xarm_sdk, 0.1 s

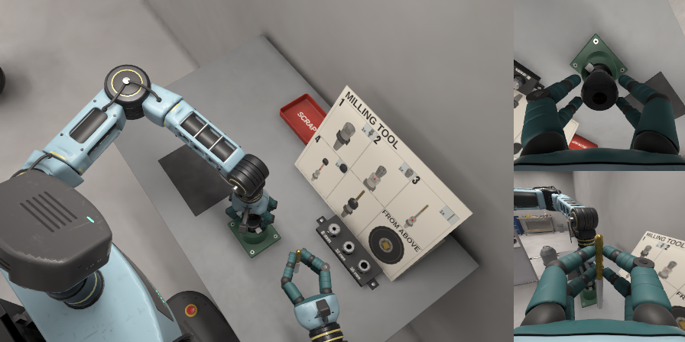R 372 -172 306, 43 90 0, 90 -43 0, 7, tips 19 -12 131, 19 11 131, -19 11 131, -19 -11 131. L 410 20 127, -1 0 -100, -59 81 0, 50, tips 19 33 131, 19 -33 131, -19 -33 131, -19 33 131. Base. Camera 169 -318 1189, 28 35 -89, 74 -67 -4
right.set_servo_cartesian([372.0, -171.8, 305.7, -6.5, -89.9, -108.7])
right.set_gripper_position(50)
right.move_thumb(18.5, -11.6, 130.8)
right.move_index(18.6, 11.2, 130.8)
right.move_middle(-18.6, 11.3, 130.8)
right.move_ring(-18.6, -11.5, 130.9)
left.set_servo_cartesian([410.0, 20.3, 126.8, 179.7, -0.3, -143.8])
left.set_gripper_position(382)
left.move_thumb(18.6, 33.3, 130.8)
left.move_index(18.6, -33.1, 131.3)
left.move_middle(-18.6, -33.4, 131.3)
left.move_ring(-18.6, 32.8, 130.9)
base.move(0.0, 0.0, 0.0)

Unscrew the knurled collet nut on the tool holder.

right.set_servo_cartesian([371.8, -171.7, 306.0, 109.6, -90.0, -224.8])
right.set_gripper_position(0)
right.move_thumb(18.5, -3.7, 127.8)
right.move_index(18.6, -1.2, 125.7)
right.move_middle(-18.6, -1.3, 125.7)
right.move_ring(-18.6, 0.8, 125.6)
left.set_servo_cartesian([409.8, 19.9, 127.1, 179.7, -0.3, -143.4])
left.set_gripper_position(218)
left.move_thumb(18.6, 21.3, 130.8)
left.move_index(18.6, -21.1, 131.3)
left.move_middle(-18.6, -21.4, 131.3)
left.move_ring(-18.6, 20.8, 130.9)
base.move(0.1, 0.0, 0.0)
